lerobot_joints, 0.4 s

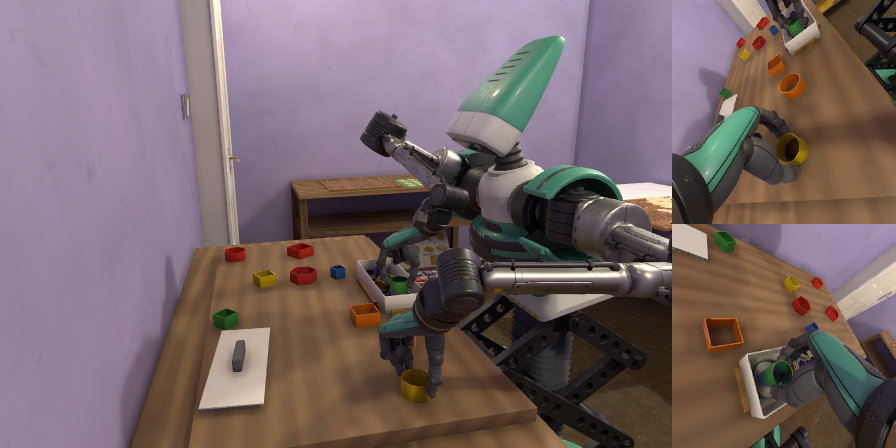R joints 136 1 -103 113 97 -101 150, 370 44 903, 0 -2 -100, 71 -70 1, 34, tips 14 19 124, 23 68 125, 6 69 125, -10 43 56, -22 42 51. L joints 105 90 -89 102 124 -75 -67, 448 371 876, 0 0 -100, -26 97 0, 54, tips 15 -11 125, 24 -80 126, 7 -80 126, -10 -40 66, -21 -39 60. Torso joints 156. Base. Camera 681 980 1282, -18 -95 -24, -98 19 -3
{"right_j1.pos": 135.6, "right_j2.pos": 0.6, "right_j3.pos": -103.3, "right_j4.pos": 113.3, "right_j5.pos": 97.4, "right_j6.pos": -100.5, "right_j7.pos": 150.0, "right_grip.pos": 36, "right_thumb_x.pos": 13.9, "right_thumb_y.pos": 18.9, "right_thumb_z.pos": 124.3, "right_index_x.pos": 23.3, "right_index_y.pos": 67.9, "right_index_z.pos": 125.2, "right_middle_x.pos": 6.3, "right_middle_y.pos": 68.9, "right_middle_z.pos": 125.2, "right_ring_x.pos": -10.0, "right_ring_y.pos": 43.3, "right_ring_z.pos": 55.8, "right_little_x.pos": -22.1, "right_little_y.pos": 42.2, "right_little_z.pos": 50.8, "left_j1.pos": 104.6, "left_j2.pos": 90.1, "left_j3.pos": -89.5, "left_j4.pos": 101.6, "left_j5.pos": 124.3, "left_j6.pos": -75.4, "left_j7.pos": -67.5, "left_grip.pos": 56, "left_thumb_x.pos": 14.8, "left_thumb_y.pos": -10.9, "left_thumb_z.pos": 124.8, "left_index_x.pos": 23.7, "left_index_y.pos": -80.2, "left_index_z.pos": 125.6, "left_middle_x.pos": 6.7, "left_middle_y.pos": -79.6, "left_middle_z.pos": 125.6, "left_ring_x.pos": -9.9, "left_ring_y.pos": -40.2, "left_ring_z.pos": 66.0, "left_little_x.pos": -21.0, "left_little_y.pos": -38.9, "left_little_z.pos": 59.9, "t1.pos": 155.7, "forward.pos": 0.0, "left.pos": 0.0, "turn_left.pos": 0.0}

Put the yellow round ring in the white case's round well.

{"right_j1.pos": 133.8, "right_j2.pos": -0.3, "right_j3.pos": -105.3, "right_j4.pos": 113.8, "right_j5.pos": 95.5, "right_j6.pos": -99.1, "right_j7.pos": 151.8, "right_grip.pos": 20, "right_thumb_x.pos": 13.8, "right_thumb_y.pos": 30.9, "right_thumb_z.pos": 122.3, "right_index_x.pos": 22.4, "right_index_y.pos": 61.2, "right_index_z.pos": 123.5, "right_middle_x.pos": 6.0, "right_middle_y.pos": 63.6, "right_middle_z.pos": 124.0, "right_ring_x.pos": -10.3, "right_ring_y.pos": 42.7, "right_ring_z.pos": 56.0, "right_little_x.pos": -21.6, "right_little_y.pos": 41.8, "right_little_z.pos": 51.2, "left_j1.pos": 104.2, "left_j2.pos": 90.1, "left_j3.pos": -89.7, "left_j4.pos": 101.6, "left_j5.pos": 124.2, "left_j6.pos": -74.8, "left_j7.pos": -67.8, "left_grip.pos": 31, "left_thumb_x.pos": 14.8, "left_thumb_y.pos": -18.3, "left_thumb_z.pos": 124.3, "left_index_x.pos": 23.7, "left_index_y.pos": -73.3, "left_index_z.pos": 125.2, "left_middle_x.pos": 6.7, "left_middle_y.pos": -73.1, "left_middle_z.pos": 125.1, "left_ring_x.pos": -9.9, "left_ring_y.pos": -40.2, "left_ring_z.pos": 65.1, "left_little_x.pos": -20.8, "left_little_y.pos": -38.9, "left_little_z.pos": 58.9, "t1.pos": 155.7, "forward.pos": 0.1, "left.pos": -0.1, "turn_left.pos": 0.0}
